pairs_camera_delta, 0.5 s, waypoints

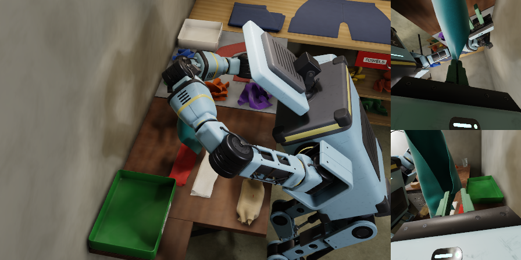R -52 -107 1840, 3 73 -69, -100 0 -4, 25. L 3 -172 1659, 28 -3 96, -69 -70 18, 2. Base. Camera 1387, 3 -75 -67

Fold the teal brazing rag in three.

R: position x=+8 y=+24 z=-27 rotation rx=+0.0 ry=+0.1 rz=+0.1 | L: position x=+1 y=+0 z=-1 rotation rx=-0.2 ry=+0.2 rz=-0.3 grip=-2 | base forward=-1 left=+0 turn_left=+0.0
